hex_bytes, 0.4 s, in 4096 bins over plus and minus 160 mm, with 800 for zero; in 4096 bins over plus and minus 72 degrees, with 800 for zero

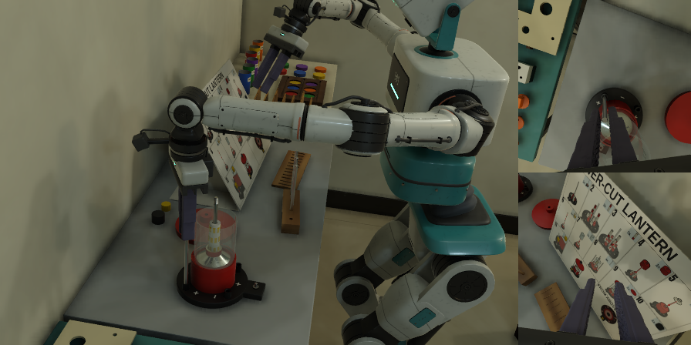R 47 578 1569, -43 85 -31, -58 0 81, 30. L -93 658 952, 0 100 0, -31 0 95, 13. Base. Camera 819, 3 48 88, 100 -7 0

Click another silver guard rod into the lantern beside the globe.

800800800800800800C367AB8715DA7FF803823D2F800800800
